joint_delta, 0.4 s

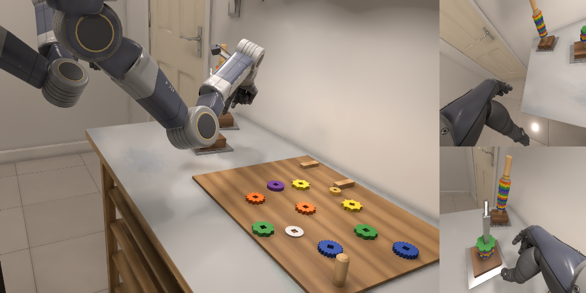R joints 35 49 -28 69 45 -76 1, 634 -276 150, 0 36 -93, 100 2 1, 38, tips 15 10 124, 15 83 125, 7 44 74, -10 40 66, -22 40 59. L joints -53 62 61 113 -45 -97 -37, 489 163 240, 0 0 -100, -100 0 0, 96, tips 15 12 123, 21 -106 124, 4 -106 125, -13 -107 122, -28 -104 102. Torso joints 560. Base. Camera -504 -727 501, 86 36 -37, 40 -91 5

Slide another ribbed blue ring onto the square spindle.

R617375519667405464570499t500500500i500499500m500500500r500500500l501499501 L501500500499500500500500 B500500500
